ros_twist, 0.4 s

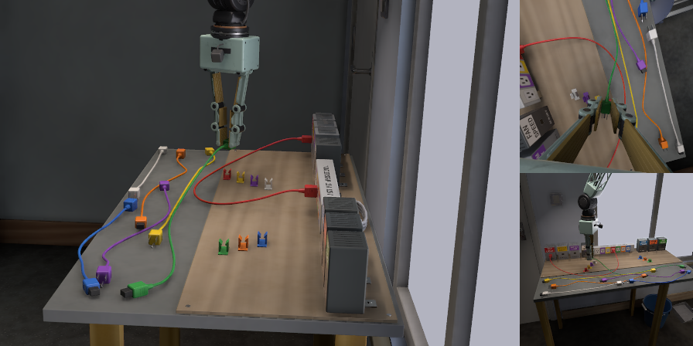R 573 626 921, 0 1 -100, -91 43 0, 21. Base. Camera 729 -1161 1330, -4 96 -27, 100 5 3

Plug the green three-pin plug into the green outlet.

twist: {linear: {x: 0.088, y: -0.156, z: 0.006}, angular: {x: 0.00, y: 0.00, z: -0.72}}
gripper: {position: 0.000}
cmd_vel: {linear: {x: 0.000, y: 0.000}, angular: {z: 0.000}}
